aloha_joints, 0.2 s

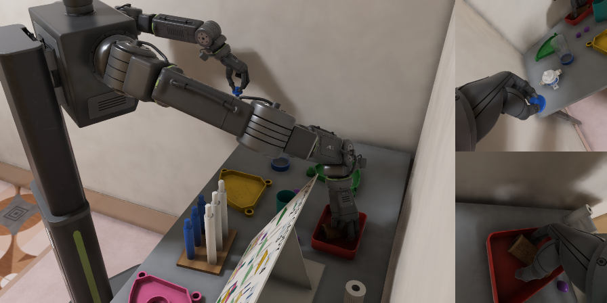R joints 65 62 -100 72 66 -71 133, 457 -505 29, 7 20 -98, -34 -92 -21, 60, tips 13 3 104, 20 76 106, 6 75 105, -8 35 53, -18 33 48. L joints 70 40 -82 100 67 -51 12, 537 66 182, 0 0 -100, -64 77 0, 8, tips 13 -29 104, 20 -50 105, 6 -49 105, -9 -36 47, -18 -35 43. Torso joints 804. Base. Camera -228 -1019 810, 46 69 -55, 82 -57 -3
[1.220, 0.700, -1.438, 1.749, 1.166, -0.885, 0.203, 0.10, 0.013, -0.029, 0.104, 0.020, -0.050, 0.105, 0.006, -0.049, 0.105, -0.009, -0.036, 0.047, -0.018, -0.035, 0.043, 1.131, 1.083, -1.740, 1.265, 1.146, -1.244, 2.317, 0.74, 0.013, 0.003, 0.104, 0.020, 0.076, 0.106, 0.006, 0.075, 0.105, -0.008, 0.035, 0.053, -0.018, 0.033, 0.048, 0.804, 0.000, 0.000, 0.000]

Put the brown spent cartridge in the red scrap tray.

[1.220, 0.701, -1.438, 1.750, 1.165, -0.885, 0.204, 0.00, 0.015, -0.045, 0.097, 0.018, -0.038, 0.100, 0.005, -0.043, 0.102, -0.009, -0.035, 0.047, -0.018, -0.035, 0.043, 1.188, 1.146, -1.717, 1.354, 1.143, -1.320, 2.297, 0.76, 0.013, 0.002, 0.104, 0.020, 0.076, 0.105, 0.006, 0.076, 0.105, -0.008, 0.035, 0.055, -0.018, 0.033, 0.050, 0.804, 0.000, 0.000, 0.000]
